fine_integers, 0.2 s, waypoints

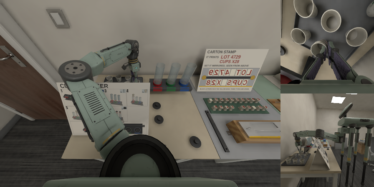R 781 37 63, -14 -7 -99, 89 43 -15, 4. Base. Head 0 50. Camera 233 0 554, 64 0 -77, 0 -100 0
78102,3687,6337,-16266,-25850,1966,393,0,0,0,4,8737

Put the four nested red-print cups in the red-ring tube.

77327,2369,12801,-14876,-26763,2033,0,-11,-16,0,8,8735
